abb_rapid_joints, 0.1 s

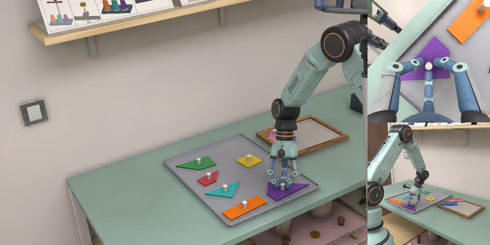R joints -7 28 112 22 48 -25, 368 124 32, -27 27 -93, 94 27 -19, 25, tips 0 -21 146, 17 10 146, -18 10 146. Torso joints 267. Base. Camera -688 1005 965, 80 -40 -45, -49 -87 -9
MoveAbsJ [-7.0,28.2,111.9,22.4,47.8,-24.7], vmax, fine, tool0;
g_MoveTo 24.6;
Set_thumb [0.0,-20.5,146.3];
Set_index [17.0,10.1,146.4];
Set_middle [-17.8,10.2,146.4];
Set_torso [266.7];
Set_base [0.0,0.0,0.0];

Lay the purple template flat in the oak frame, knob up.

MoveAbsJ [-7.0,28.3,112.0,22.4,47.6,-24.8], vmax, fine, tool0;
g_MoveTo 16.7;
Set_thumb [0.0,-16.5,146.3];
Set_index [13.0,7.6,146.4];
Set_middle [-13.8,8.3,146.4];
